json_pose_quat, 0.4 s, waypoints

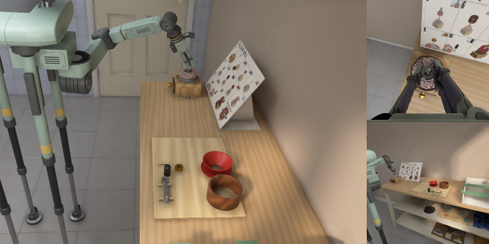R 734 256 1010, 47 12 -87, 25 -97 0, 23. Base. Camera 487 -1272 1710, 13 81 -57, 99 -10 8
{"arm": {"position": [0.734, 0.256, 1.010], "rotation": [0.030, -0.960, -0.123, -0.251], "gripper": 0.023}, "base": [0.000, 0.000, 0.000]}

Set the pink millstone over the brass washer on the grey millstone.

{"arm": {"position": [0.734, 0.256, 1.007], "gripper": 0.000}}
